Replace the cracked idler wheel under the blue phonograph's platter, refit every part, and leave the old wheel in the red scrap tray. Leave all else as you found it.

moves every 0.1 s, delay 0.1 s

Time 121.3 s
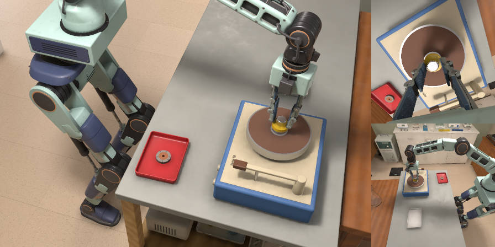C548 R568720451500600500591500459037e492632493

R500500501500445501500
R500500500500445500500
R499500499500445500500
R500501500500449501483
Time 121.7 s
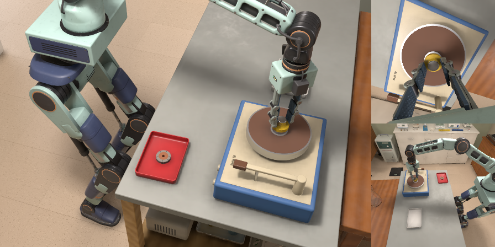C548 R568720451500600500595500531037e490633490

R500501500500469501500
R500500500500494500500
R499499499500522499500
R499499499500544499500
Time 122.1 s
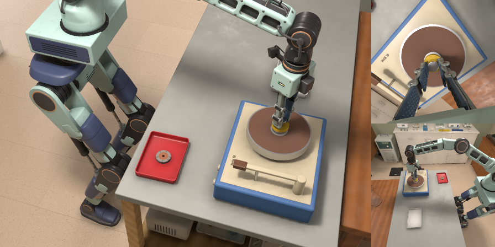C548 R568720451500600500574500567025e490634488

R500499499500554500493
R500499499500555500504
R499499499500555500500
R499499499500555500500
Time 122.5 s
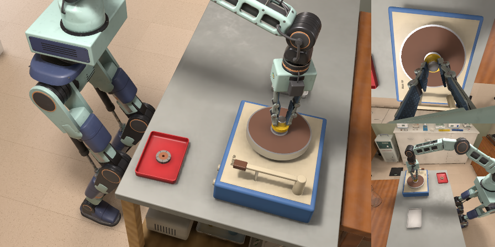C548 R568720451500600500600500495025e491633491

R500499499500556500500
R500499499499555500500
R500499499499555500500
R500499499500555500500
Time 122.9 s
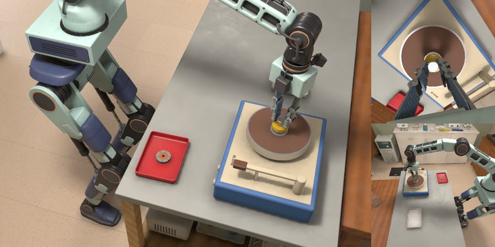C548 R568720451500600500562500422025e493632494

R500499499500555499500
R500499499500555499500
R500499499500555500500
R500499499500555500500
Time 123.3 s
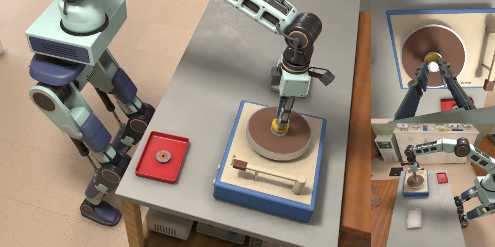C548 R568720451500600501484501401025e495631497

R500498500500555500500
R500498500499555500500
R500498500499556500500
R500498500500555499500
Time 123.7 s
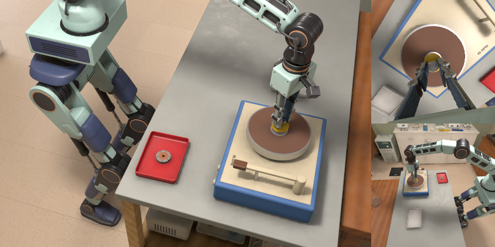C548 R568721451500600500415500447025e497632500

R500498500500554499500
R500498500500555500500
R500498500500555500500
R500498500500555500500
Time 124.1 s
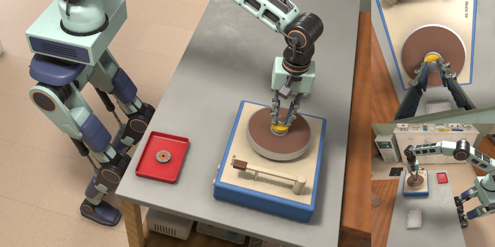C548 R567721451500600501401500516025e498632503

R500498500500555499500
R500498500500556499500
R500498500500555500500
R501498500500555500500
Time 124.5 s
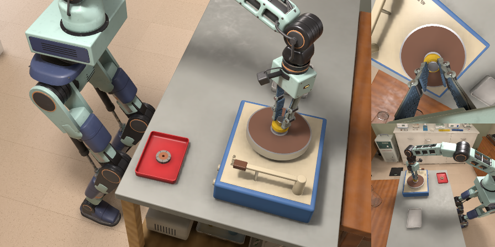C548 R567721451500600501455499589025e500633506

R501498500500555500500
R501498500499552500500
R501498500499533500500
hold
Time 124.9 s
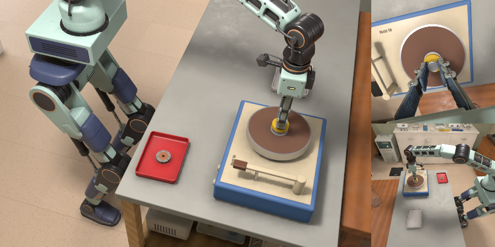C548 R567721451500600500530500595025e502635508

hold
hold
R500498500500498499512
R500498500500492499500
R500499500500475500500
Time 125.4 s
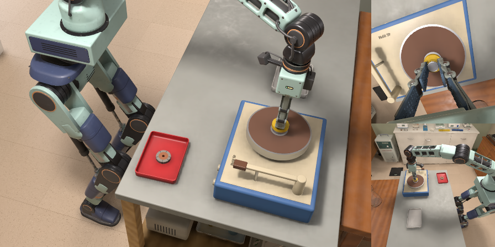C548 R567721451500600500534500594025e502634509

R500502500500458501500
R500501500500449501500
R499500500500446500500
R500500501500445500500
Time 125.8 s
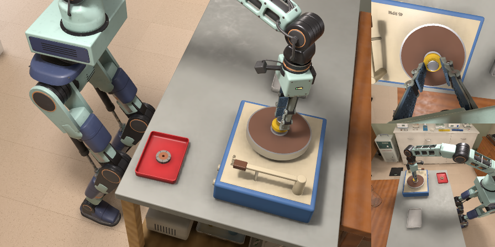C548 R568720451500600500479500598037e501634506

R500500500499445500500
R500500500500445500500
R499500500500445501500
R500501499500445501500
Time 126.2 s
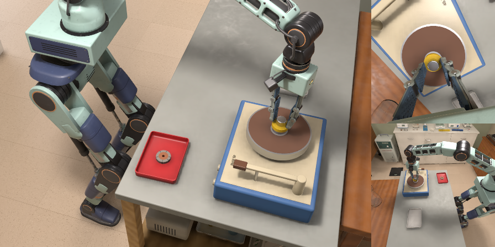C548 R568720451500600500413500550037e499632504

R500500500500445500500
R499500500500446500500
R500500500500445500500
R501500500500445501500
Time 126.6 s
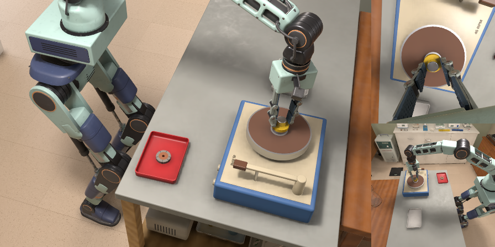C548 R567720451500600500405500469037e497631501

R500500500500445501500
R499500500500445500500
R499500500500445500500
R500500500499445500500
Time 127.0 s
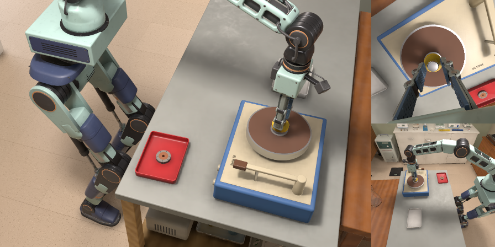C548 R567720451500600500459500409037e495632498

R500500500499445500500
R500500500500445501500
R500501499500445501500
R500501500500445501500
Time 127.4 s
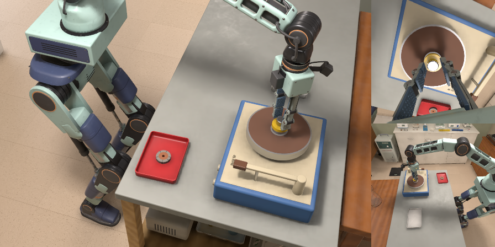C548 R567720451500600500541500409037e493631495

R500499500500445500500
R500500500500445500500
R500501499500445501500
R500501500500445501500
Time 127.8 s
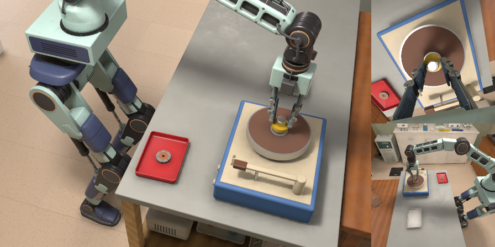C548 R568720451500600500595500469037e492632492

R500500500500445500500
R499500500500445500500
R500500500500449500483
R500500500500470500500
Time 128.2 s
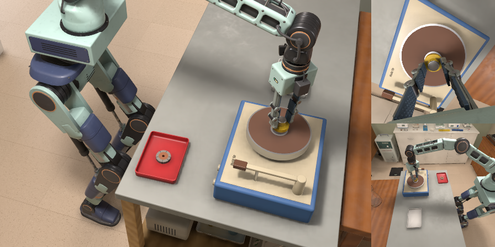C548 R568720451500600500591500541037e490633489

R500500500500494500500
R499500499500522500500
R499500499500543500500
R499499499500553500493
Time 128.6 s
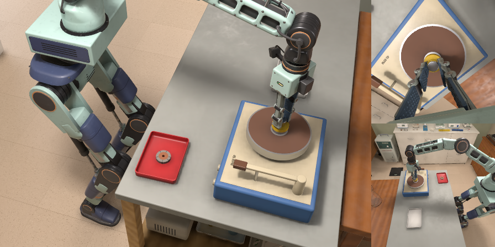C548 R568720451500600500579500561025e490633488

R499499499500555500504
R499499499500556500500
R499499499500556500500
R500499499500556500500
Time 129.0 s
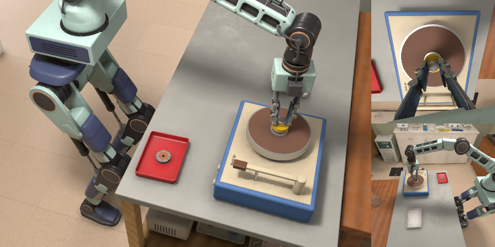C548 R568720451500600500599500484025e491632491

R500499500499555500500
R500499500499555500500
R500499500500555500500
R500499499500555499500
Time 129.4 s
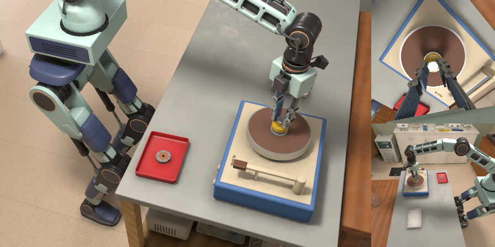C548 R567721451500600500554500416025e493632495

R500499499500555499500
R500499499500555500500
R501499499500555500500
R501499499500555500500
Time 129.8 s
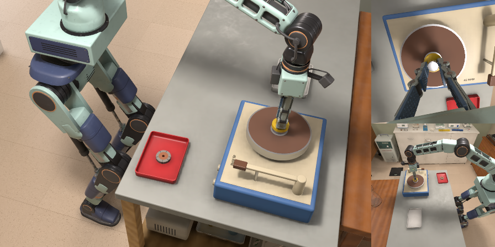C548 R567721451500600500473500404025e495632497

R501499499499555499500
R500499499499555499500
R500499499499555499500
R500499499500555500500
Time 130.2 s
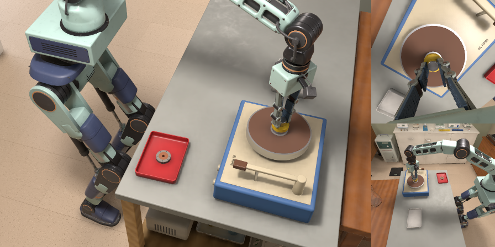C548 R567721451500600500410500456025e497632501

R500499499500555500500
R500499499500555500500
R500499499500555499500
R500498499499555499500
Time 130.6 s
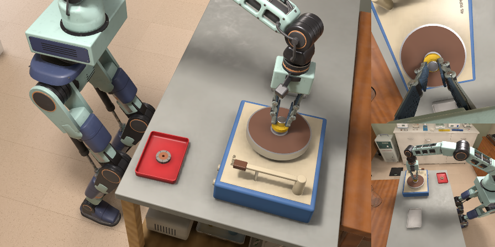C548 R568721451500600501407499536025e499633503

R500499500499555500500
R500499500500555500500
R500499500500555500500
R500498500500556500500
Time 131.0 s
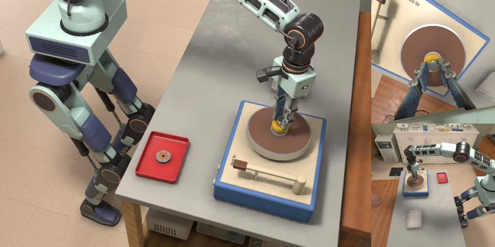C548 R568721451500600500464500593025e501633506

R500498500500552500500
R500498500500531500500
R500498500500511500500
hold
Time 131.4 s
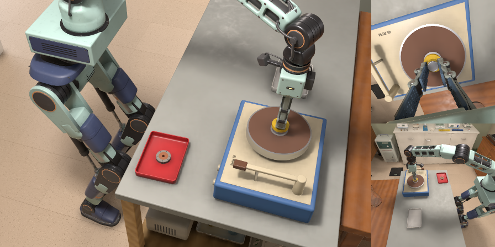C548 R568721451500600500532500595025e502635508

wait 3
R500497501
hold
hold
R500496501500498500512
R500496501500493500500
R499498501500476500500
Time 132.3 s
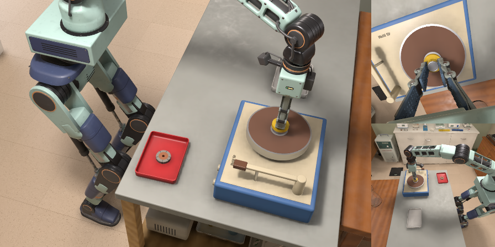C548 R568721451500600500533500595026e502635508

R499502499500459500500
R499502499500449500500
R499500500500446500500
R500500500500445500500
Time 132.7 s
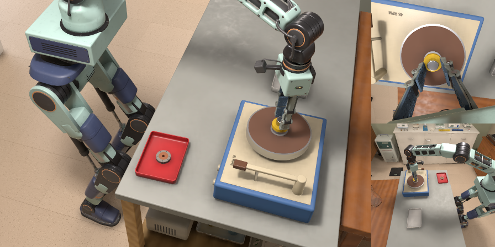C548 R568720451500600500489500599037e501633507

R500500500499445501500
R500500500499445501500
R500500500500445500500
R500500499500445500500
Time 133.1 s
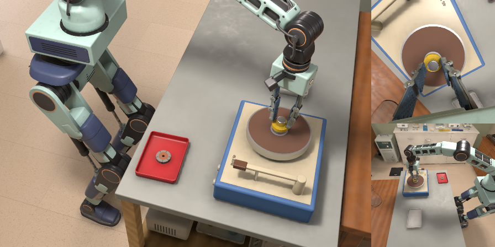C548 R568720451500600500413500550037e499632504

R500500500500445501500
R500500500500445501500
R500501500500445500500
R500500500500445500500
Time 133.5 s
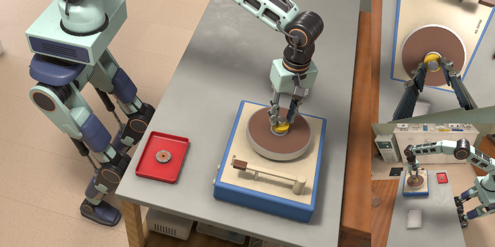C548 R568720451500600500405500469037e497632501

R500500500500445501500
R500500499500445501500
R500500499500444500500
R499500500500445500500
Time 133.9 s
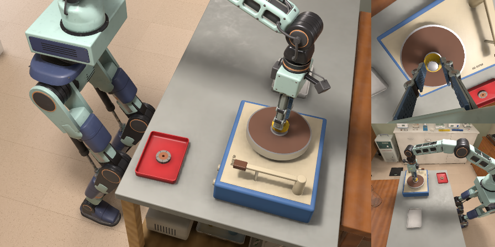C548 R568720451500600500459500409037e495632498

R499500500500445501500
R500500500499445501500
R500500500500445500500
R500500500500445500500
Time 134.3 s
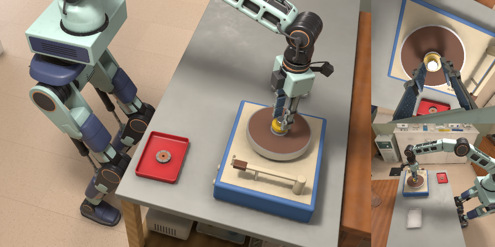C548 R567720451500600500531500405037e494632495

R500501499500446500500
R500501501500445501500
R500500500500445501500
R500500500500445500500
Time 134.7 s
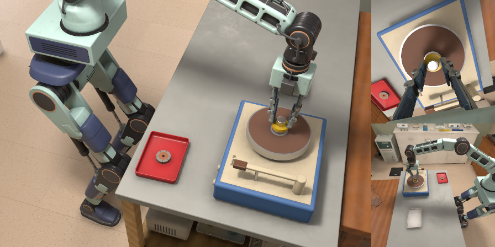C548 R568720451500600500591500459037e492632492

R500500500500445500500
R500500500500445500500
R500501500500449501480
R500500500500469500500
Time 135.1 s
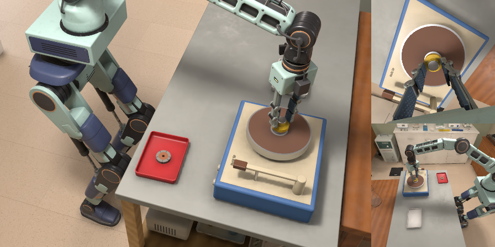C548 R568720451500600500587500550037e490633489

R500500500500494500500
R499499499500522500500
R499499499500543500500
R499499499500553500500
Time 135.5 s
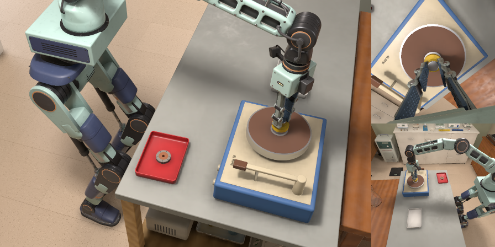C548 R568720451500600500579500561025e490634488

R499499499500556500500
R499499499500556500500
R500499500499557499500
R500499500499556500500
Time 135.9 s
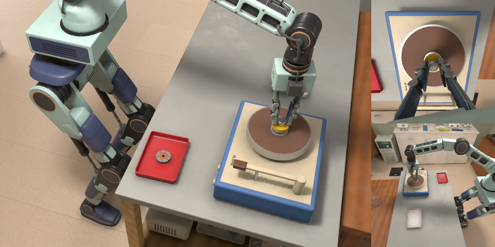C548 R568720451500600501599500485025e492633491

R500499500500555500500
R500499499500556499500
R500499499500555499500
R500499499500555500500
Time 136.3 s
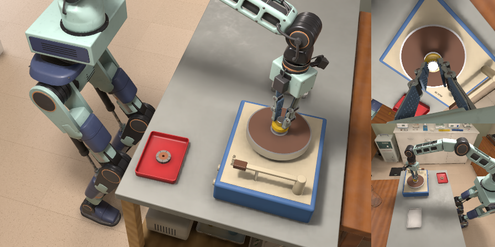C548 R568720451500600500554500416025e493632494

R500499500500555500490
R500498500500555500500
R500498499500555500500
R500498499500556499500
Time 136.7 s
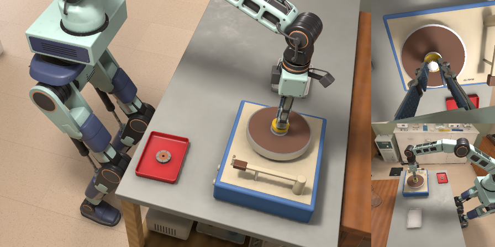C548 R567720451500600500474500403025e495632498

R500498499499555499500
R501498499500555500500
R501498499500553500500
R500498499499543499500
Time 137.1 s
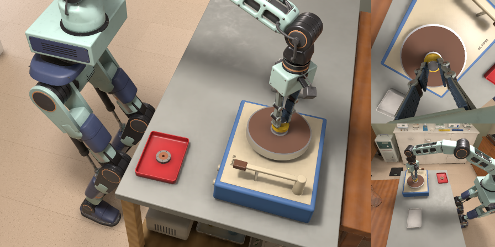C548 R567721451500600501411500455024e497632500

R500498499499533499500
R500498499500528500500
R500498499500527500500
R500498500499527500500
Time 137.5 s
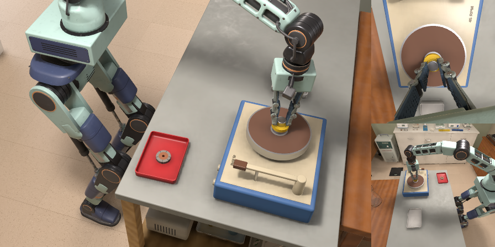C548 R568721451500600501400500510024e498632502

R500498500499528500500
R500498500500528500500
R500498499500527499500
R500498500500527499500
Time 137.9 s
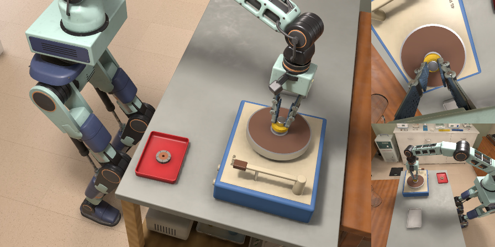C548 R568721451500600500413499550024e499633504

R500498500500527500500
R500498500500527500500
R500498500499528500500
R500498500499528500500
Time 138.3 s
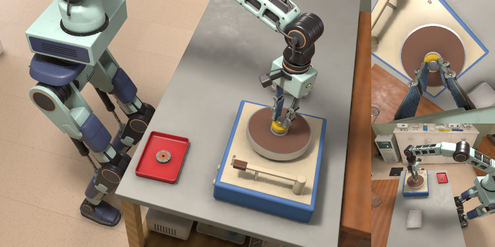C548 R568721451500600501440499580024e500633505

R500500500500497500500
hold
hold
hold
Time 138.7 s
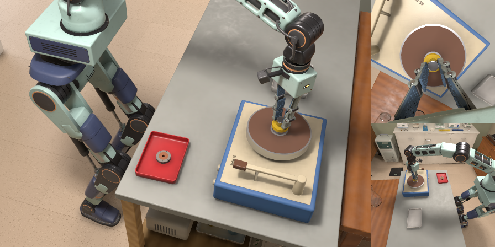C548 R568721451500600500448500585025e500633506

hold
R499500500500499500515
hold
hold
R500500501500500500500
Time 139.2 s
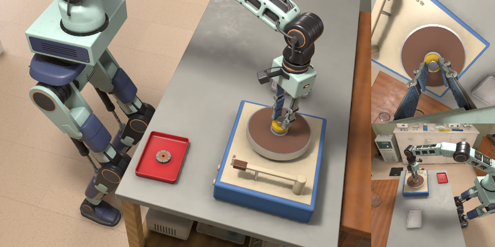C548 R567720451500600500447500585033e500633506

hold
R500500500
R500499500
R500492500
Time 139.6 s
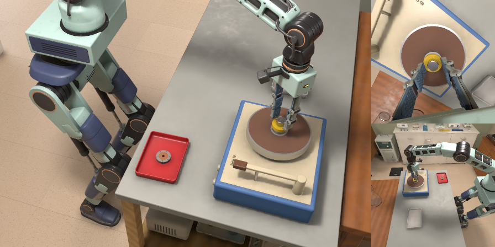C548 R567720451500600500447500585040e500633506

R500482500500500500540
R495471503500500500540
R488463507500500500540
R483459511500500500540
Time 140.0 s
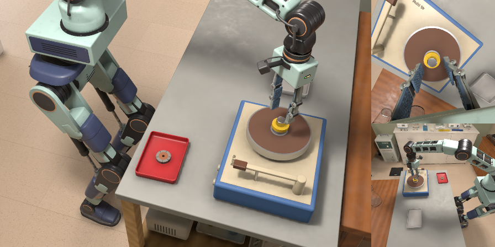C548 R566711452500600500447500585056e499629507

R479460513500500500540
R478465514500500500540
R478471513501500501540
R483485511501500501534
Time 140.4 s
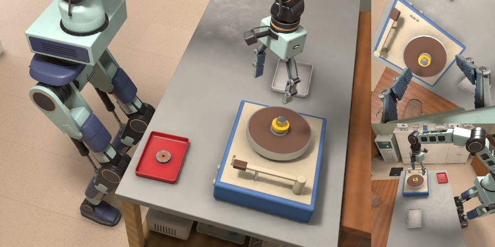C548 R557694458501600500447501585111e491613514

R488500507
R494505504
hold
hold
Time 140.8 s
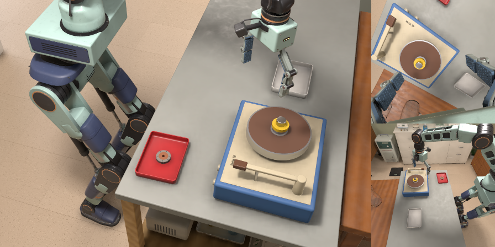C548 R553693461500600500447500585138e486607517

hold
hold
R500501499
R500502499
hold
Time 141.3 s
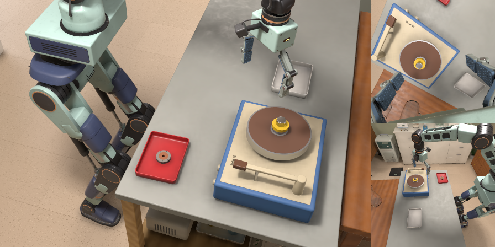C548 R553693460500600500447500585138e487608517

hold
hold
hold
hold
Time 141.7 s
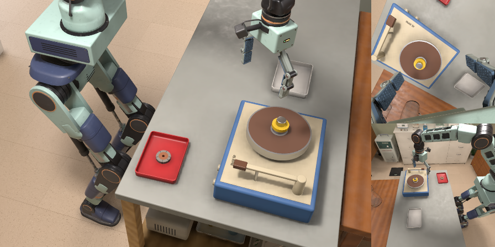C548 R553694460500600500447500585138e487608517

hold
hold
hold
hold
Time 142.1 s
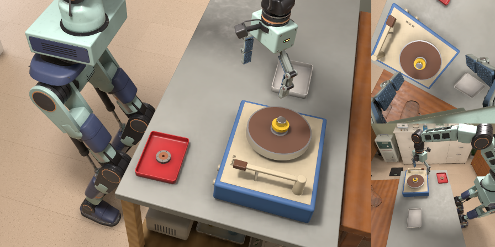C548 R553694460500600500447500585138e487608517

done
